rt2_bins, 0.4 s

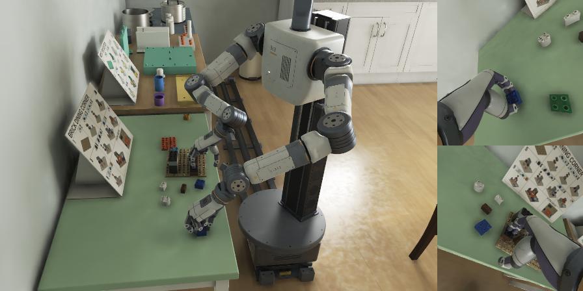R 495 35 52, 0 0 -100, 86 -50 0, 68, tips 15 6 125, 24 89 126, 6 89 126, -10 40 66, -22 39 60. L 669 295 22, 0 0 -100, -92 39 0, 26, tips 15 -26 124, 24 -66 125, 7 -67 125, -10 -43 56, -22 -42 50. Base. Camera 1144 1085 918, -47 -70 -53, -84 55 3

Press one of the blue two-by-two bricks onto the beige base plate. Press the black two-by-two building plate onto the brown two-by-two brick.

0 125 130 113 128 128 128 75 128 128 128 128 128 128 128 127 128 128 128 128 128 128 128 128 128 128 128 128 128 226 128 128 128 128 128 128 128 128 128 128 128 128 128 128 128 128 128 128
